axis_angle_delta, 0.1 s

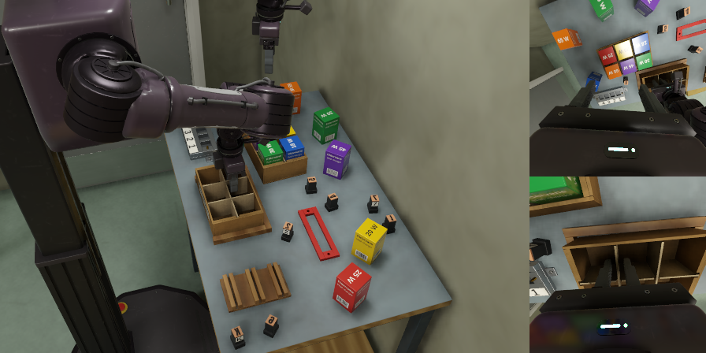R 325 89 869, 0 0 -100, 1 -100 0, 22. L 477 253 1132, 0 -1 -100, -35 -94 1, 80. Base. Camera 120 -866 1867, 21 68 -71, 96 -29 1

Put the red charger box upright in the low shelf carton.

right position: 0.0 0.0 0.1; rotation: 0.82 -0.52 -0.24 0.1
left position: 0.0 0.0 0.0; rotation: 0.98 0.22 0.00 0.1
base: 0.0 0.0 0.0
